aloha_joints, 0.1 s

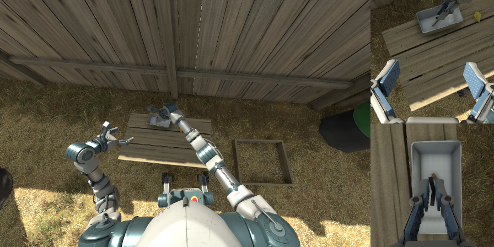R joints 70 -17 -35 49 36 -74 137, 639 179 80, 10 50 -86, 98 -19 0, 9. L joints 31 26 22 135 57 -109 166, 485 315 250, 54 -34 -77, -54 -84 0, 96. Torso joints 91. Base. Camera 289 1 892, 36 -2 -93, -4 -100 0
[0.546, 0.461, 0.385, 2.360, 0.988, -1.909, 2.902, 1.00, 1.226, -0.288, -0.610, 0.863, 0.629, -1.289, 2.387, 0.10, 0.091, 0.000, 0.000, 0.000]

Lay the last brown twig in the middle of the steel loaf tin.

[0.546, 0.461, 0.385, 2.360, 0.988, -1.909, 2.902, 1.00, 1.230, -0.308, -0.605, 0.771, 0.628, -1.221, 2.344, 0.07, 0.091, 0.000, 0.000, 0.000]
